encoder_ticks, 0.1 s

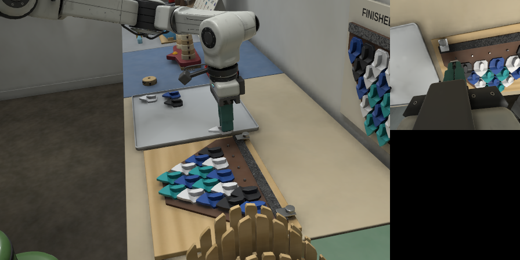R joints -34 70 88 96 -69 -93 -61, 811 -134 880, 0 0 -100, 1 -100 0, 6. Torso joints 437. Base. Camera 627 -957 1334, 11 87 -48, 98 -18 -10
1657,2850,3046,3139,1262,987,1357,6,437,0,0,2048

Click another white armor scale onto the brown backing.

1761,2846,3031,3084,1269,992,1310,0,437,0,0,2048
